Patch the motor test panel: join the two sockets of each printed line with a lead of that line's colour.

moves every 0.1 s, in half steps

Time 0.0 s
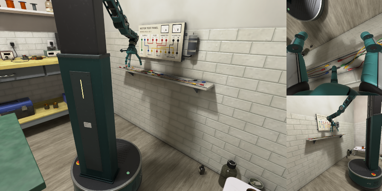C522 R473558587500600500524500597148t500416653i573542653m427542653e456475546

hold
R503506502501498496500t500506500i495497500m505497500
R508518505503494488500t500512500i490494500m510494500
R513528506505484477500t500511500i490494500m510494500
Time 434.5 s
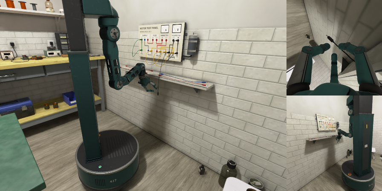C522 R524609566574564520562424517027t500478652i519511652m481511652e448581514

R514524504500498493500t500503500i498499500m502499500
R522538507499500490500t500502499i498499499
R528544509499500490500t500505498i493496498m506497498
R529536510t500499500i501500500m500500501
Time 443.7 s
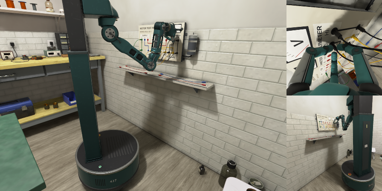C522 R558503578534556576434571477013t500488650i515509652m486508652e510547526

R494490487
R495488482498504499500t500497501m499500500
R496480466498514496500
R501476448495528492500
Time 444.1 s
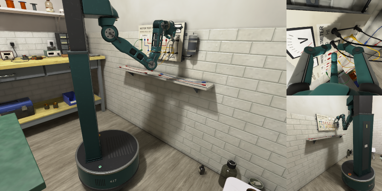C522 R557500573538556574434572479021t500481652i516509652m484509652e511545524

R511482428495546492500
R521496416498560496500
R531524413496564502500
R540550414493562507500
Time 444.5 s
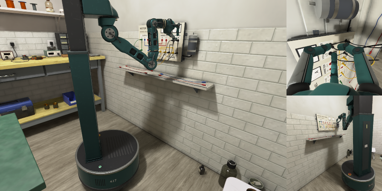C522 R562500555565556552433574504021t500481652i516509652m483510652e510546526

R547568416492556509500
R552578420492550509500
R555584423490546508500
R556588429488542507500
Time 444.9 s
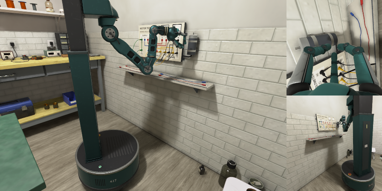C522 R573515537575563522434570526021t500481652i516509652m483510652e502555525

R558592437490538505500
R559596443488534504500
R559598443486532503500
R558596440487530501500
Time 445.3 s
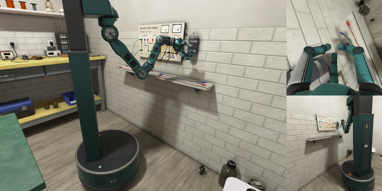C522 R583532525575566501438570535021t500481652i516509652m483510652e494563522

R562592438488528500500
R564590439488528500500
R566594450488528504500
R564598468487528508500
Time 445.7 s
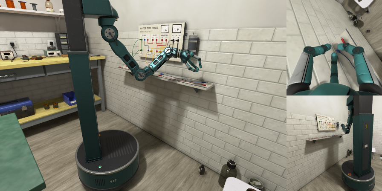C522 R598554510571566477446573543021t500481652i516509652m483510652e493564520

R554596497485530512500
R540588523482530512500
R523564539482524510500
R506536538484516506500
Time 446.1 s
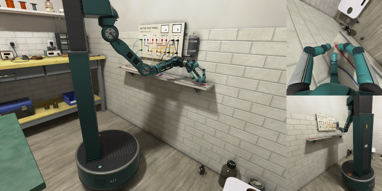C522 R606571511560568457449573545021t500481652i516509652m483510652e501556527

R501514524492508502500
R499504509497504501500
hold
hold
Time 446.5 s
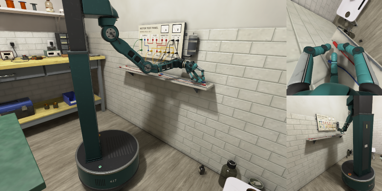C522 R606573515556566450451575544021t500481652i516509652m483510652e503553530

hold
hold
hold
R507504493500502500500
R515508488500504500500
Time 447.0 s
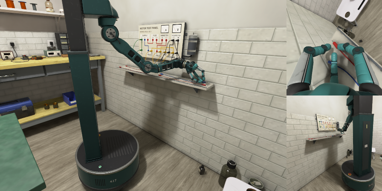C522 R607574514556566449451575544021t500481652i516509652m483510652e504552530

R519512486500506500500
R517514485498506499500
R511516490
R505518496t500503500i498499500m502499500
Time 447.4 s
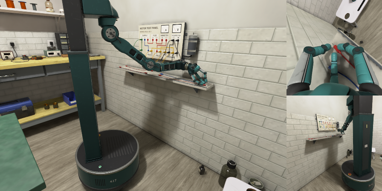C522 R610577512554565447453576545021t500481652i516509652m483510652e508547530

R500516500t500505500i496498500m504498500
R500512500t500505500
R500508500t500505500i496498500m504498500
Rt500505500i496498500m503498500
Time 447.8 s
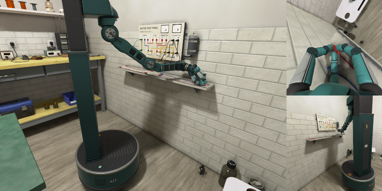C522 R610579512555565447453576545011t500488652i512507653m487507652e508547530

Rt500502499i497498499m503499499
Rt500503497i493496496m506496496
Rt500505496i490494494m510494494
hold
Rm509495495
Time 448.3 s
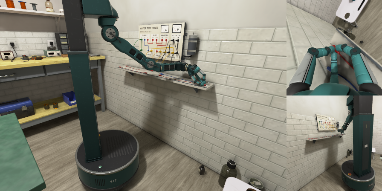C522 R610579512555565447453576545005t500494649i511506652m489507651e508547530

hold
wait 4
R497496498502500501500
R489490491503500499500
R475488476506500494500
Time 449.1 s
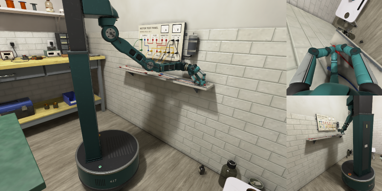C522 R610578511554566448453575546004t500494648i511506652m489507651e507549529

R459490464508502491500
R459498464507502493500
R471504474504500493500
R485506486502500497500t500498501i494496496m506496496
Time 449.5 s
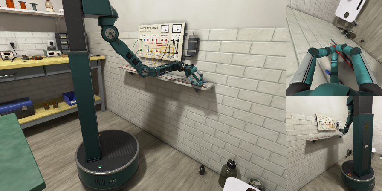C522 R602577504558565451457575550004t500494648i511506652m489507651e498560524

Rt500493503i499499499m502499499
R500502500t500491504i502501501m498501501
Rt500493503i502501501
R502504501500498500500
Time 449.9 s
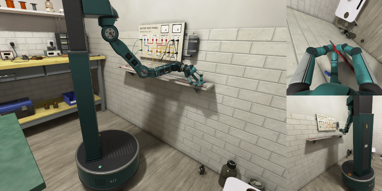C522 R602578504558565451458575550013t500486652i513507653m487508652e497560524

R502504501i501501500
Rt500505500i499500500
Rt500503499i495497498m504498498
Rt500506497i491495496m508495496
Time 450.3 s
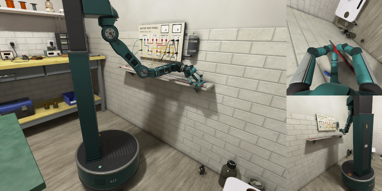C522 R602578504558565452457575550011t500488652i513507652m487508652e497560524

Rt500506496i489493494m511494494
hold
hold
Rt500501499i490494494
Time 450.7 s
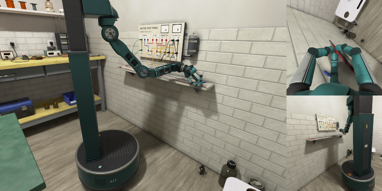C522 R602578504558565452457575550006t500493649i511507652m488507651e497560524

R500500500
Rt500501500
hold
hold
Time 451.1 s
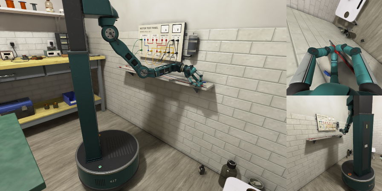C522 R602578504558565452457575550006t500492649i511506652m488507651e497560524

hold
R498494499
R498486499
R499474497507500497500
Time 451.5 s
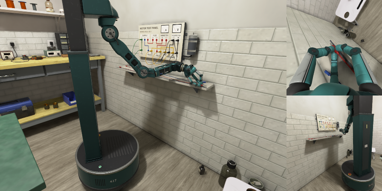C522 R602578504559565452457575550006t500492650i511506652m488507651e497561524

R499462497515498491500
R501446498529494481500m510495494
R502432504542490472500
R497414512552484465500
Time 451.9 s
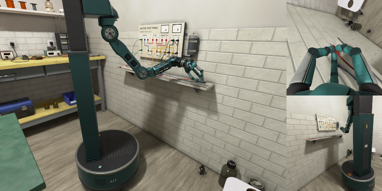C522 R602566504569565468464569563006t500492649i511506652m488507651e495562521

R488400518556482458500m510495495
R476388522558482454500i489495494m510495495
R466380526560482456500i489495494m510495495
R459378523558484459500i489495494m510495495
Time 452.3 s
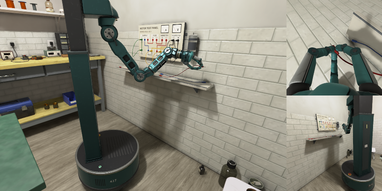C522 R599546509587549499472550582006t500492649i511506652m488507651e491566516

R457380518557486463500i489495494m510495495
R458380513560488467500i489495494m510495495
R460378507558488469500i489495494m510495495
R463378502556488469500i489495494
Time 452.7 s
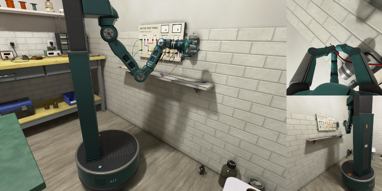C522 R589516514595515526472514595006t500492649i511506652m488507651e493565513

R466376501552488467500i489495494m511495494
R463380505549486465500i489495494m511495494
R460384507547486461500i489495494m511495495
R448392514544486455500i489495494m510496495
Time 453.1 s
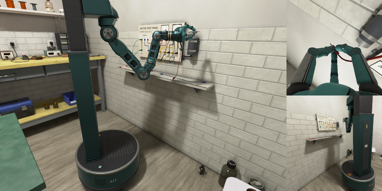C522 R582492515593484534464489593006t500492649i511506652m488507651e499560511

R438406522542488451500i489495494m510496495
R425438530538490449500i489496494m511496494
R417472536534492448500t500502499m510494495
R409512548523492453500
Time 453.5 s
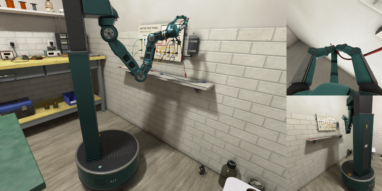C522 R567474519577444530451478584006t500492650i511506652m488507651e490567515

R405542558508494462500i489494494
R413564567493496474500
R424574577479498484500t500502499
R434574586467504495500
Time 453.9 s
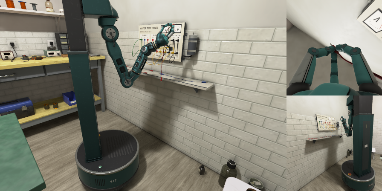C522 R546485534559427533443491582006t500493649i511506652m488507652e464578517

R442568596457512500500
R446550608450522501500
R449532615444528502500
R447512614443532503500
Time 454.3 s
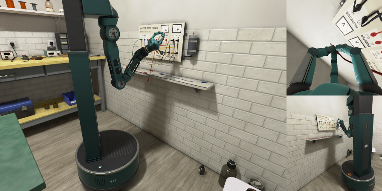C522 R535496554564439546453516587006t500493649i511506652m488507652e452580516

R444500607446534506500
R444498597449532512500
R448504590449526519500
R459520581450514529500
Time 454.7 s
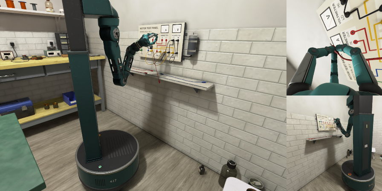C522 R524497576580463548471547584006t500493649i511506652m488507652e453578529

R471538577449504538500
R488554573445490540500
R501564575444476542500
R511566567446464539500
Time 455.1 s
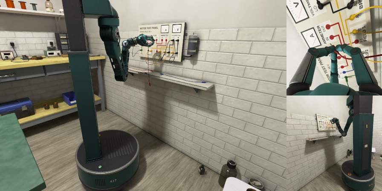C522 R519509595581511557451567556006t500493649i511506652m488507652e454573543

R518562557450454532500
R521552538457450522500
R520542518463448516500
R515534503469448511500
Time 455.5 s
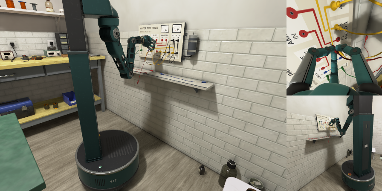C522 R521520605558542570429568518006t500493649i511506652m488507652e466569546

R513528494477450506500
R512524493483460503500
R511520498488470500500
R508516505493482500500
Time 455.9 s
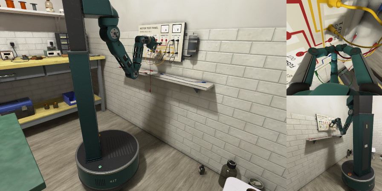C522 R523527605530557576427565480006t500493649i511506652m488507652e476568541

R507514512497492501500
R505508510
R502504504
R500500500502500501500
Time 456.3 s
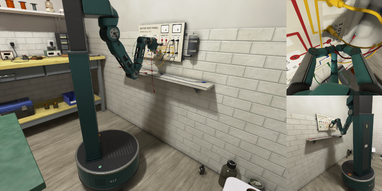C522 R524529606527558577427565477006t500493649i511506652m488507652e477568540

hold
hold
hold
hold
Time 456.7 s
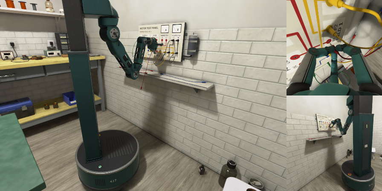C522 R524529606527558577427565477006t500493649i511506652m488507652e477568540

R505498503497500501500
R509498508495500504500
R509500508
R507500507
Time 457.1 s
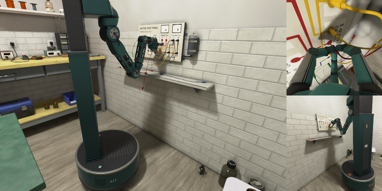C522 R525529608526560576426563476006t500493649i511506652m488507652e478566542

R506500506
R504500505
hold
hold
